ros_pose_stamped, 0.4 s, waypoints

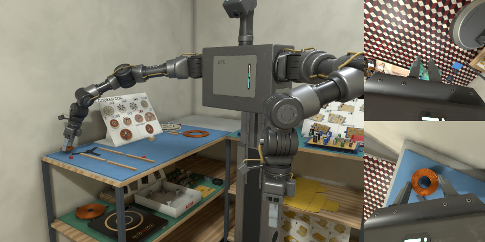R 551 -750 881, 26 -27 -93, -71 -71 0, 68. L 500 399 913, 0 0 -100, -94 -35 0, 20. Base. Camera 1143 717 1312, -69 -70 -20, -71 70 -1
right_pose: {position: {x: 0.5512, y: -0.7500, z: 0.8812}, orientation: {x: 0.907, y: -0.377, z: 0.175, w: 0.074}}
right_gripper: {position: 0.0679}
left_pose: {position: {x: 0.5002, y: 0.3994, z: 0.9133}, orientation: {x: 0.820, y: -0.572, z: 0.000, w: 0.000}}
left_gripper: {position: 0.0198}
base: {forward: 0.0000, left: 0.0000, turn_left: 0.000}

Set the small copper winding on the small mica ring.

right_pose: {position: {x: 0.4986, y: -0.6268, z: 0.9340}, orientation: {x: 0.937, y: -0.336, z: 0.086, w: 0.032}}
right_gripper: {position: 0.0589}
left_pose: {position: {x: 0.4993, y: 0.4000, z: 0.9136}, orientation: {x: 0.820, y: -0.572, z: 0.001, w: 0.000}}
base: {forward: -0.0001, left: 0.0000, turn_left: 0.000}
